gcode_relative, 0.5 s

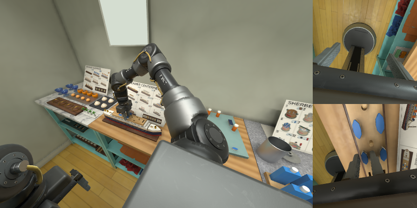R 537 -482 116, -1 0 -100, 6 -100 0, 24. L 316 -20 268, 0 0 -100, 0 -100 0, 110. Base. Head -63 35. Camera 90 -79 631, 37 -73 -58, -89 -45 0

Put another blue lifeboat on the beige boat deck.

T1 G91 G1 X-14.1 Y-2.8 Z33.2 A0.0 B0.0 C0.0 S28.0
